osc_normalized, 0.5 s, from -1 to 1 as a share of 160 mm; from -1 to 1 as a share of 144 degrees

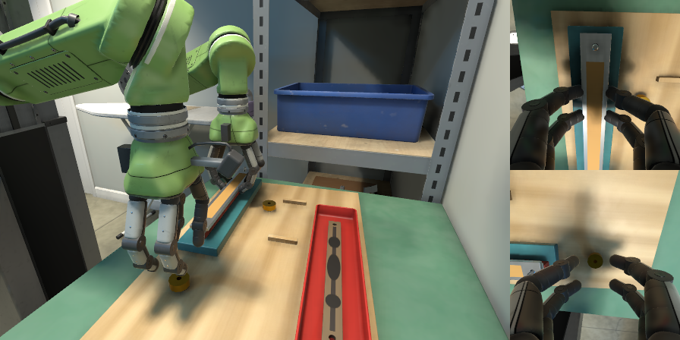R 441 -249 73, -1 1 -100, -1 -100 -1, 37, tips 19 -27 147, 18 27 147, -18 27 146, -18 -27 147. L 452 3 54, 0 0 -100, 100 -9 0, 24, tips 18 19 145, 18 -21 145, -18 -21 145, -18 20 145. Base. Camera 598 -518 297, -18 91 -37, 98 19 -1

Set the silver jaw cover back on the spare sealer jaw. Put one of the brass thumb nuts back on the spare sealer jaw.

[0.000, 0.000, 0.000, 0.000, 0.000, 0.000, 0.34, 0.000, -0.011, 0.000, 0.000, 0.012, 0.000, 0.000, 0.012, 0.001, 0.000, -0.011, 0.000, -0.001, 0.004, 0.030, 0.000, 0.000, 0.000, 0.57, 0.000, 0.259, 0.158, 0.000, -0.359, 0.303, 0.000, -0.359, 0.308, 0.000, 0.345, 0.268, 0.000, 0.000, 0.000]
